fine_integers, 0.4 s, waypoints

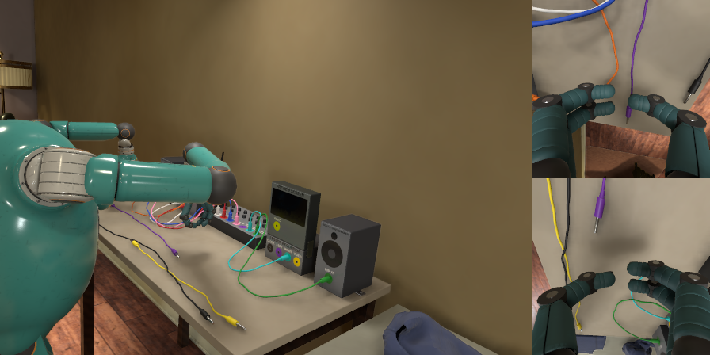R 450 -61 106, 3 -13 -99, 98 19 0, 14, tips 0 -16 130, 12 15 131, -12 15 130. L 441 467 104, 7 2 -100, -99 -13 -7, 14, tips 0 16 129, 12 -15 130, -12 -15 130. Base. Camera -207 -1089 554, 66 72 -22, 75 -65 9
44971,-6145,10587,19322,23449,-1227,1353,0,-1561,12955,1152,1463,13065,-1151,1541,13047,44135,46724,10375,-23129,20357,-689,1404,0,1631,12926,1151,-1506,13041,-1152,-1460,13028,0,0,0

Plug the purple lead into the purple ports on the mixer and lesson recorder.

40984,-225,3987,22355,20815,-1386,1361,0,-1531,12953,1151,1540,13075,-1152,1603,13084,41195,56879,4122,-22135,21168,1801,1401,0,1651,12944,1152,-1483,13028,-1151,-1451,13035,-5,2,-1
